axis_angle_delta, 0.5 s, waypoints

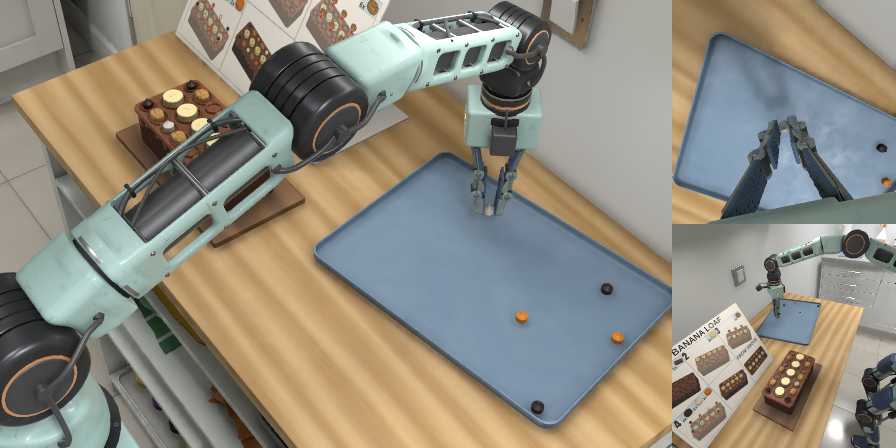R 710 60 63, 1 0 -100, 76 -65 1, 15. Base. Camera -61 -625 1066, 41 56 -72, 81 -59 0

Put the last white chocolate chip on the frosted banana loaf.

position: -10.3 14.8 6.5; rotation: 0.05 0.11 0.99 2.9; gripper: 1.2
base: 0.0 0.0 0.0
